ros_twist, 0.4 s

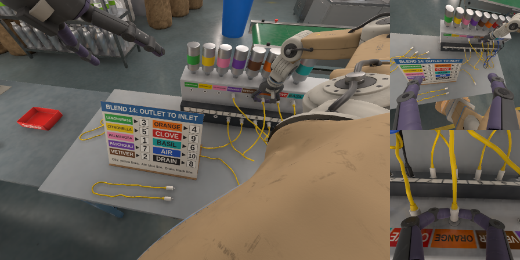R 248 -693 175, 15 -22 -96, 82 57 0, 10, tips 0 -15 129, 0 12 130. L 365 -165 555, 11 -57 -81, -83 -51 25, 126, tips 0 75 146, 0 -74 147. Base. Head -45 52. Camera 67 -57 702, 43 -43 -79, -71 -71 0

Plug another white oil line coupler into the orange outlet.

right_twist: {linear: {x: 0.016, y: -0.022, z: 0.001}, angular: {x: 0.00, y: 0.00, z: 0.00}}
right_gripper: {position: 0.000}
right_thumb: {thumb_x: 0.000, thumb_y: 0.014, thumb_z: -0.011}
right_index: {index_x: 0.000, index_y: -0.022, index_z: -0.019}
left_twist: {linear: {x: -0.001, y: 0.002, z: 0.000}, angular: {x: 0.00, y: 0.00, z: 0.00}}
left_gripper: {position: 0.126}
left_thumb: {thumb_x: 0.000, thumb_y: 0.000, thumb_z: 0.000}
left_index: {index_x: 0.000, index_y: 0.000, index_z: 0.000}
cmd_vel: {linear: {x: 0.000, y: 0.000}, angular: {z: 0.000}}
head: {pan: 0.00, tilt: 0.00}
